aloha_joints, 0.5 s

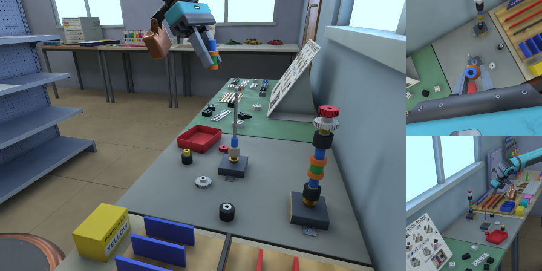R joints -47 1 99 -30 68 -109, 588 411 272, 49 -14 -86, -27 -96 0, 26. Camera 725 -127 351, -26 87 -43, 96 28 -2
[-0.816, 0.020, 1.720, -0.517, 1.183, -1.904, 0.24]

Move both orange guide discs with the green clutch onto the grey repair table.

[-0.821, 0.032, 1.888, -0.566, 1.030, -1.795, 0.20]
